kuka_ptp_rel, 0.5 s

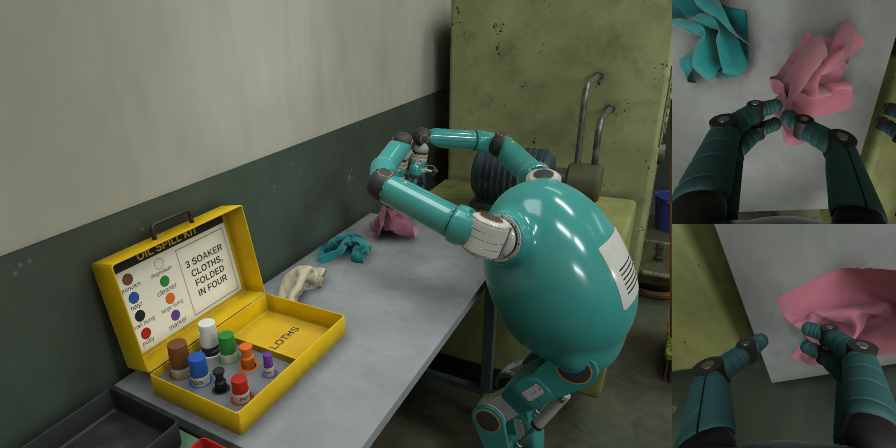R joints 117 74 -72 92 101 -92 -43, 564 -240 975, 9 6 -99, 1 100 6, 36, tips 0 -26 145, 12 27 146, -12 26 146. L joints 130 34 -72 79 -87 94 -8, 548 -51 1009, 22 -4 -98, 12 -99 7, 0, tips 0 6 141, 12 -10 145, -12 -10 145. Torso joints 382. Base. Camera -412 1448 1643, 59 -72 -37, -79 -61 -6

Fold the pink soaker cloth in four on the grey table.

R: PTP_REL {A1 -1.78, A2 -4.79, A3 -1.87, A4 -2.69, A5 -0.99, A6 -1.36, A7 17.22}
R: GRIP(29.1)
R: SET_thumb({thumb_x 0.0, thumb_y 4.4, thumb_z 0.5})
R: SET_index({index_x 0.0, index_y -3.4, index_z 0.5})
R: SET_middle({middle_x 0.0, middle_y -3.3, middle_z 0.5})
L: PTP_REL {A1 -0.11, A2 0.00, A3 -0.04, A4 0.07, A5 -0.03, A6 -0.07, A7 0.04}
